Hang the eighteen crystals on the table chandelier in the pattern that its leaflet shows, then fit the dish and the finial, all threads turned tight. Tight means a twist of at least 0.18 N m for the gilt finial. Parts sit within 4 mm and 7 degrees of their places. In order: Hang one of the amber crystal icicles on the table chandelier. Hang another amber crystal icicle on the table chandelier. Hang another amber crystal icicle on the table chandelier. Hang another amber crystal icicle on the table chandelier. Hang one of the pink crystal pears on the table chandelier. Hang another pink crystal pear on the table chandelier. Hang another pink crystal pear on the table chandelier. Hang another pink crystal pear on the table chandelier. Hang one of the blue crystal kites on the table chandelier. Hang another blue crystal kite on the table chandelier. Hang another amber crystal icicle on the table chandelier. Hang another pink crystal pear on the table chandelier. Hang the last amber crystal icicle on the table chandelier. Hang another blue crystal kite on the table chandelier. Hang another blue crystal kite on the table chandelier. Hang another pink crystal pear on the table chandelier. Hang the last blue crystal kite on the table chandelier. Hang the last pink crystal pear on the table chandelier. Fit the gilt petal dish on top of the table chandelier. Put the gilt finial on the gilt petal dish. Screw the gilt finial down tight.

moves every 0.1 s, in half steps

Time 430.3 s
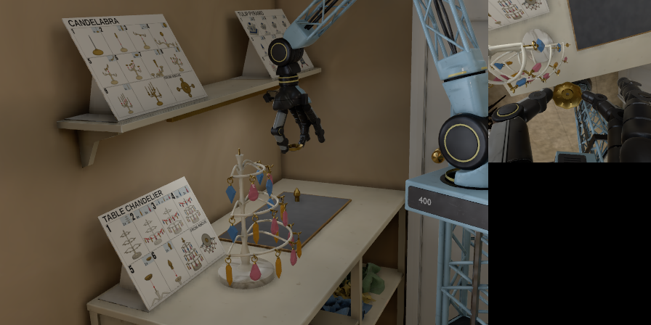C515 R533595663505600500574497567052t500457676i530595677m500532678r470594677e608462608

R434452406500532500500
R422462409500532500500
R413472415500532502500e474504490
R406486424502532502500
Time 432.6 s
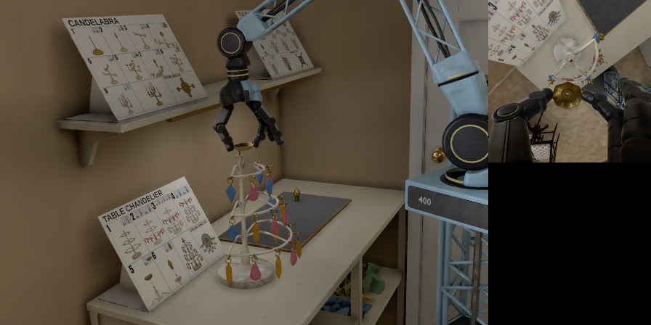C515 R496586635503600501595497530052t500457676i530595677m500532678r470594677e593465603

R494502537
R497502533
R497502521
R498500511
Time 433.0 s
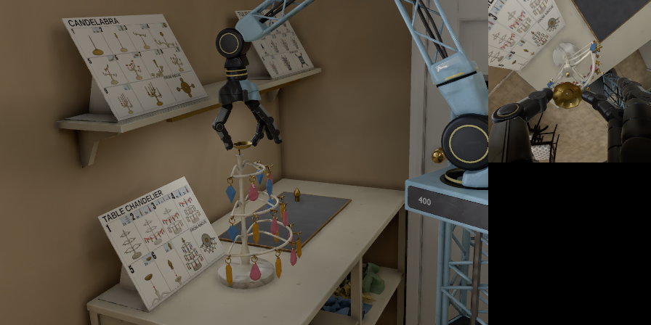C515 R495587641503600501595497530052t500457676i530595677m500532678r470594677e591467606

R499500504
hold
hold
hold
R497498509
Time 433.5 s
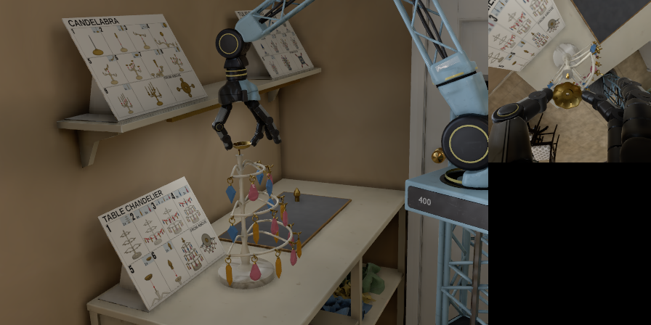C515 R495587642503600501595497530052t500457676i530595677m500532678r470594677e591467607

R495498517
R492502524
R492504526
R493504521
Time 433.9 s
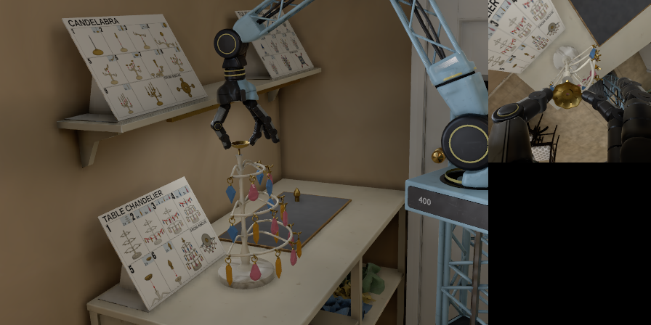C515 R494587646503600501595497530052t500457676i530595677m500532678r470594677e589468609

R495504517
R498506511
R499504506
R500504502
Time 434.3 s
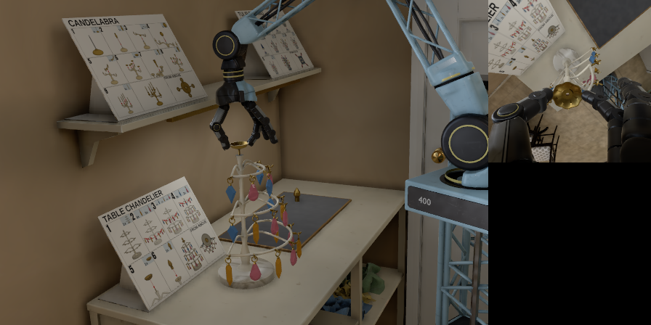C515 R493589649503600501595497530052t500457676i530595677m500532678r470594677e588469610

R500504500
R500506500
R500504500
R500504500
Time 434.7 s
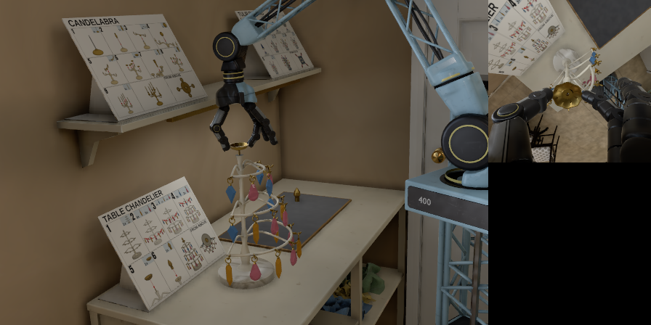C515 R493590649503600501595497530052t500457676i530595677m500532678r470594677e588469610

R500504498
hold
hold
hold
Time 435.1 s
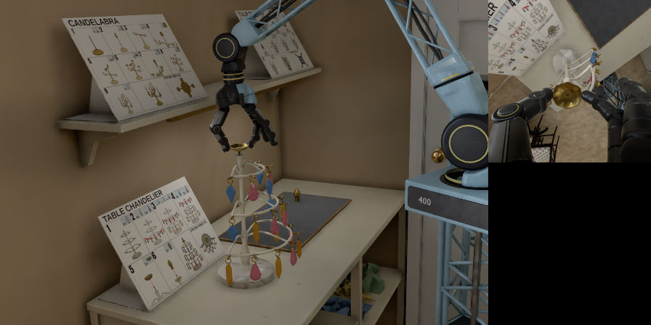C515 R493590649503600501595497530052t500457676i530595677m500532678r470594677e587470610

R500500500
R500504500
R500506500
R500508500
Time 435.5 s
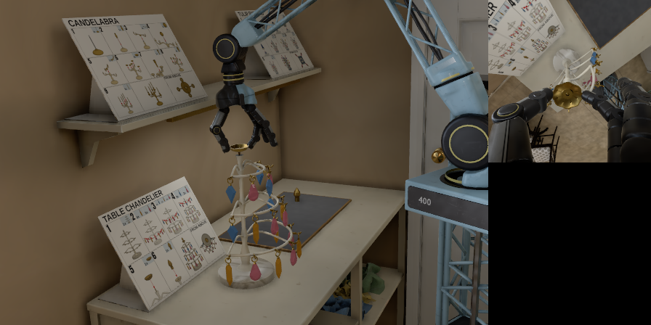C515 R493591649503600501595497530052t500457676i530595677m500532678r470594677e587470610

R502508500
R502506500
hold
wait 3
R500502500
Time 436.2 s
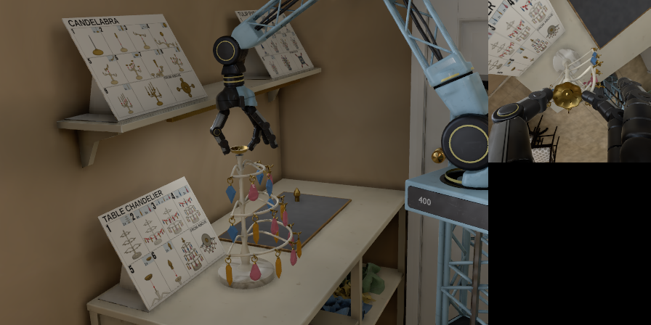C515 R493592649503600501595497530052t500457676i530595677m500532678r470594677e587470611

R500506500
R500510500
R500510500
R500508498
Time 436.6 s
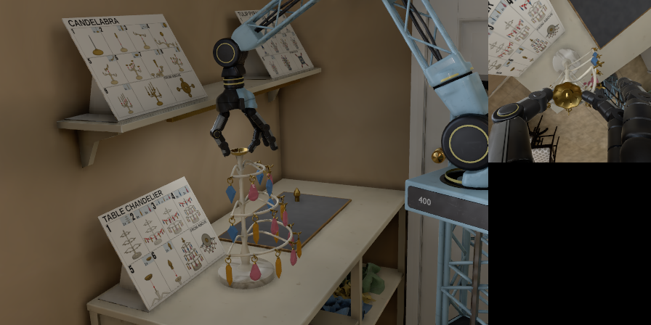C515 R493594649503600501595497530052t500457676i530595677m500532678r470594677e586470611

R500506498
R500506500
R502506500
Rt500512498m500488497
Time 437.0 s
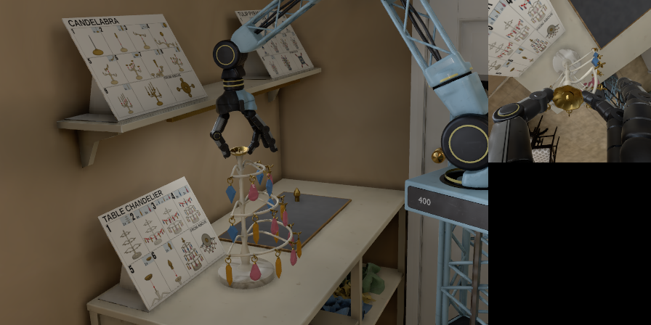C515 R493595649503600501595497530047t500459675i530595677m500529677r470594677e586471611

hold
Rt500510499m500488498
Rt500509499m500488497
Rt500506499m500491498
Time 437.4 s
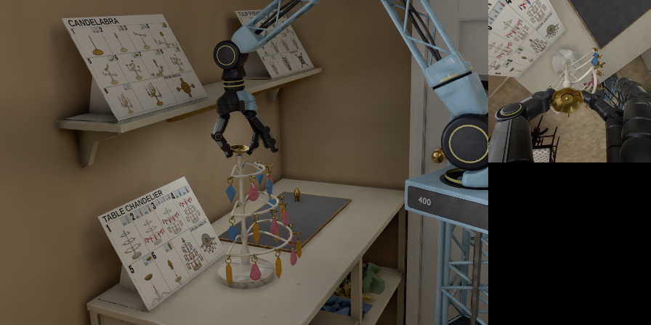C515 R493595649503600501595497530039t500464675i530595677m500526677r470594677e586471611

Rt500501500m500497499
Rt500499500m500500499
Rt500499500m500501500
Rt500499500
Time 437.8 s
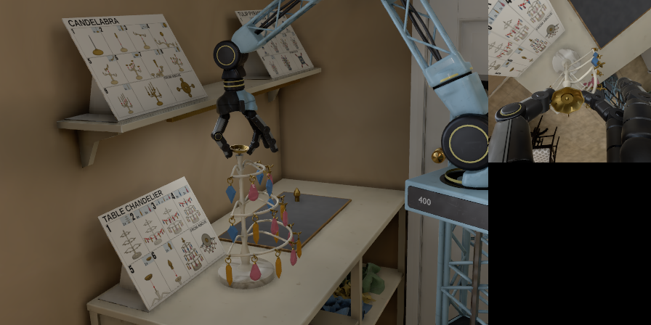C515 R493595649503600501595497530042t500463675i530595677m500528677r470594677e586471611

Rt500498500m500501500
Rt500496500m500503500
Rt500491500i500510495m500510500r500510495
Rt500488500i500517491m500517500r500517491
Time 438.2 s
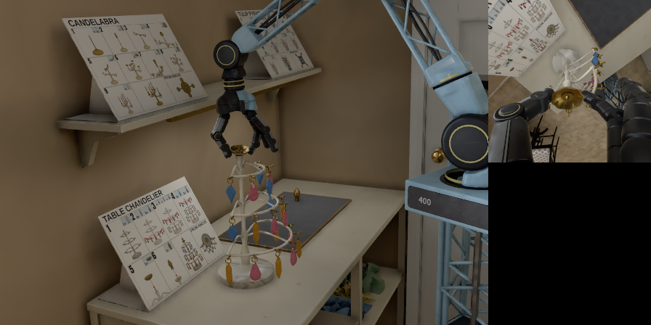C515 R493595649503600501595497530049t500459675i530596676m500532678r470596676e586471611

Ri500523486m500517500r500523486
Rt500495500i500519486m500508500r500519487
Rt500499501i500511492m500501501
Rt500502501i500508493r500508493
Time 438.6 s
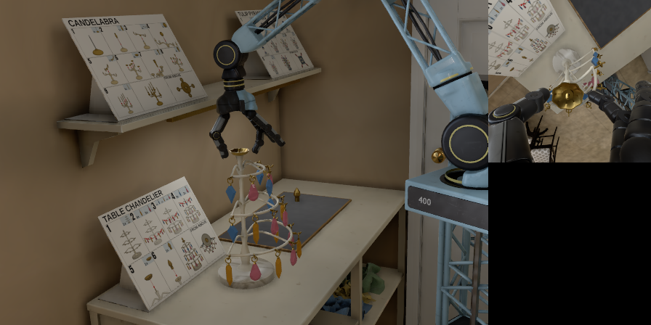C515 R493595649503600501595497530071t500451675i530619662m500545678r470619662e586471611

hold
Rt500503500i500503497m500499500r500504497
Ri500502498
hold
hold
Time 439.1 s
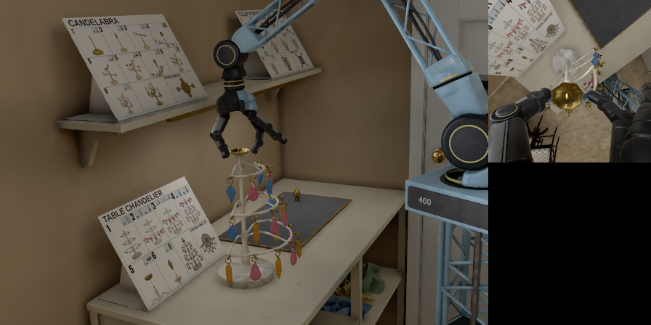C515 R493595649503600501595497530067t500454676i530624657m500544678r470625657e586471611

R496498499t500503500m500496500
R491498497t500505500m500495500
Rm500495500
Rt500505500m500495500
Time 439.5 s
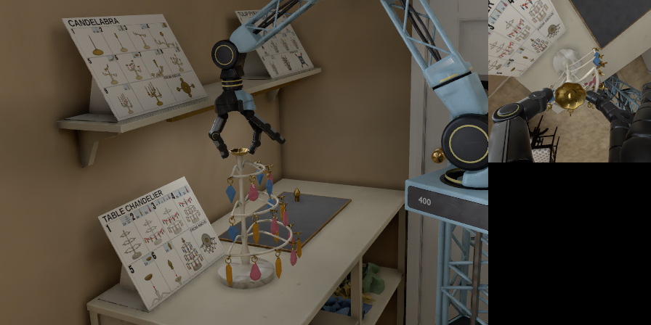C515 R492595649503600501595497530059t500457676i530624657m500539678r470625657e585471611

Rt500505500m500495500
Rt500505500m500494500
Rt500505500m500494500
Rt500505500m500499500
R500498500500502500500t500501500m500497499
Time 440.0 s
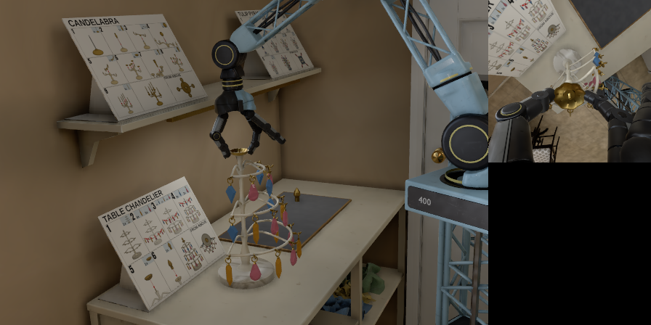C515 R492595649503600501595497530050t500462676i530624657m500535679r470625657e585471611

R500498500500510500500t500504499i500497503m500492498r500498502e501502506
R500500500500520500500t500506498i500493506m500486496r500493506
R500500500500528500500t500507498
R500500498500532500500t500508498i500492506m500487497r500492507
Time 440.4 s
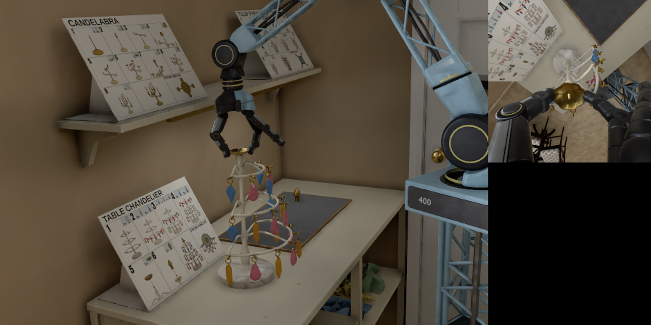C515 R492595649503600501598497518047t500463676i530619661m500533678r470620661e585471611

R498498498500530500500i500492506r500492506
R500498500500526500500i500492506r500492506
R500500500i500492505r500492506
R500500498500506500500i500492505r500492505
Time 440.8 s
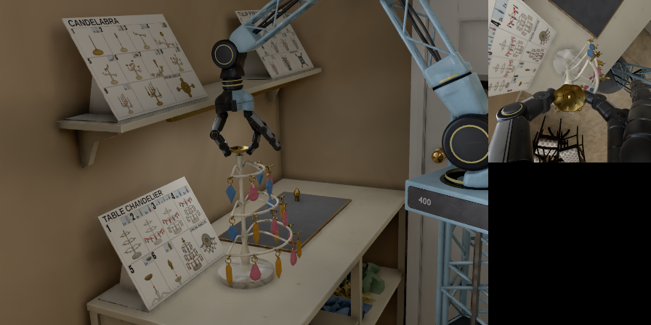C515 R492595649503600500600497501042t500466675i530610668m500531677r470611668e584471610

Rt500506499i500492505m500489497r500495503
R498498500i500492505m500489497r500498501
Ri500495503m500496500r500499500
Rt500499500i500501499m500502501r500501500
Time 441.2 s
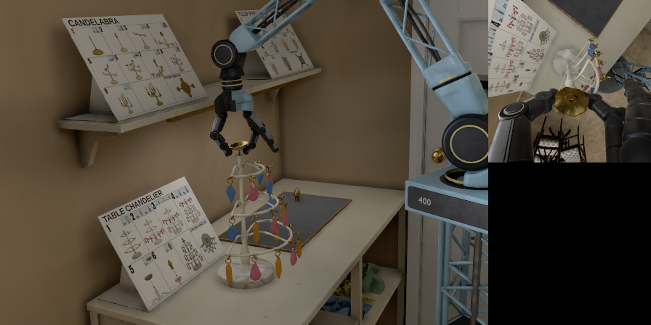C515 R492595649503600500600497500029t500470674i530602673m500522675r470606671e584471610

Rt500498500i500505497m500505501
Rt500497500
Rt500497500m500504500
Rt500497500m500503500
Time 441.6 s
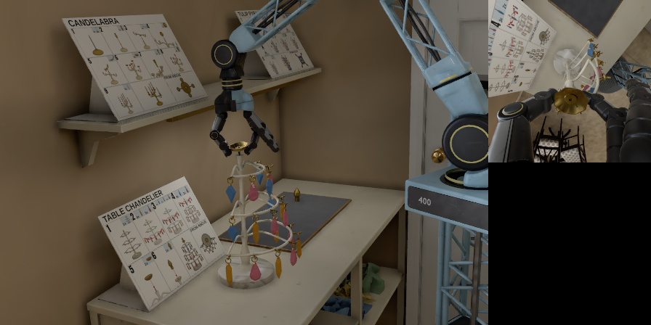C515 R492595649503600500600497500036t500467674i530606671m500527676r470607671e584471610

Rt500496500m500505500
Rt500492501i500506496m500511501r500505496
Rt500489501i500512492m500516501r500509493
Rt500489501i500514490m500513501
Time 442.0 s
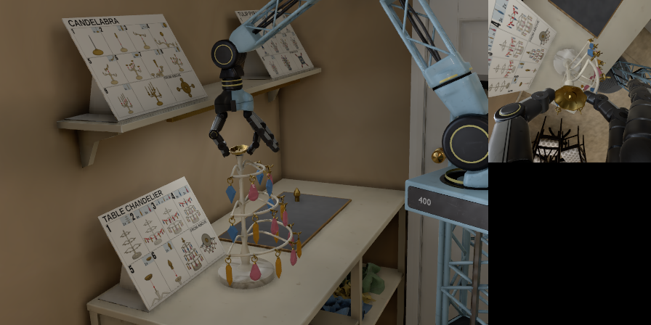C515 R492595649503600500600497500053t500461675i530611668m500537677r470607671e584471610

Ri500512491m500508501r500517486
Rt500497501i500508494m500502501r500516487
Ri500505496
Ri500502498
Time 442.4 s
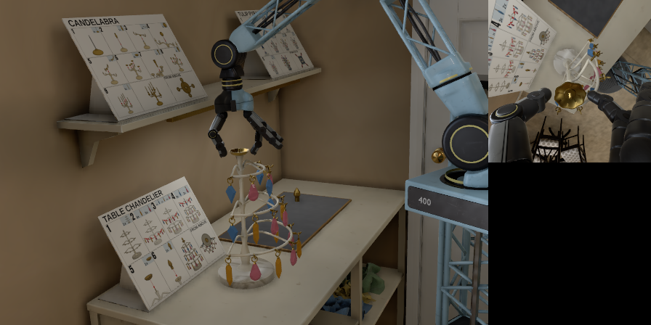C515 R492595649503600500600497500067t500454676i530623658m500544678r470619662e584471610

Rr500505496
Rr500505496
Ri500503497r500505496
Rr500502498
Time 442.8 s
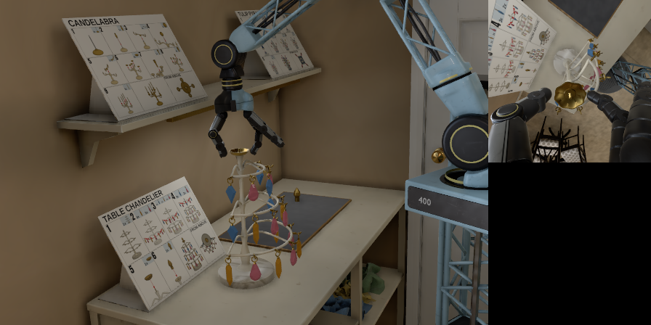C515 R492595649503600500600497500066t500454676i530621660m500544678r470623658e584471610

R500492500
R500482500
R502464500500498500500i500504496
R504452501500494500500
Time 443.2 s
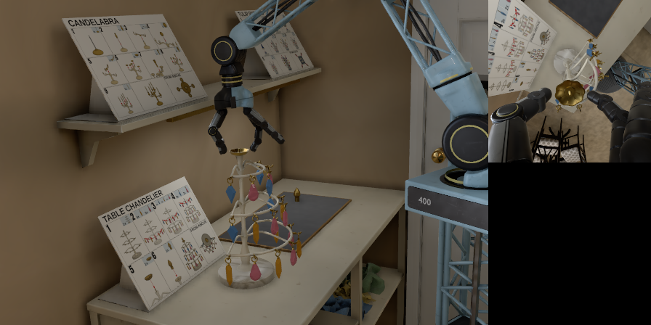C515 R492591649503600500600497500066t500454676i530622660m500544678r470624657e585470609

R515446508500476500500
R529450515500458500500i500503497e541482501
R542460521500446500500
R551472524500442502500
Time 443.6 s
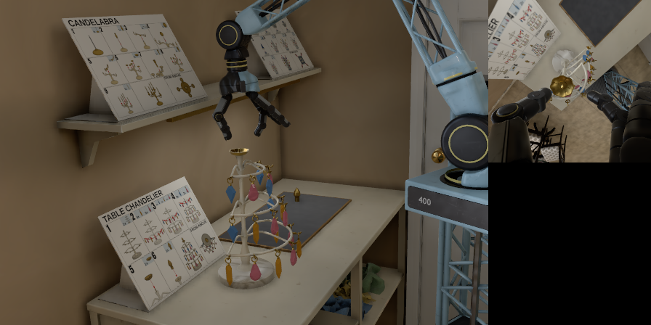C515 R497581652503600501597497526066t500454676i530621660m500544678r470624657e593467608

R550482522498440502500
R551488524500442502500i500503497
R547494527500442500500
R547498529500442500500
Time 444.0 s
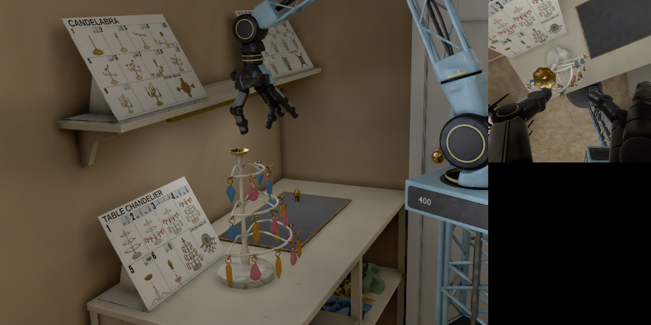C515 R507578657501600503577498563066t500454676i530620661m500544678r470624657e602463607

R545500529498442500500i500503497
R545504529498442502500e534492509
R544506531500444502500i500503497
R544510533500444502500i500503497
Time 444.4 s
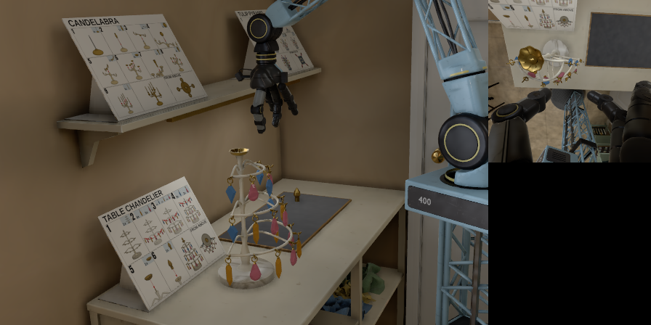C515 R516579663499600502545499589066t500454676i530619662m500544678r470624657e608462608

R540514532498442500500i500503497
R538518534498442500500i500507494
R536518537498442500500
R537520539500442500500i500507494
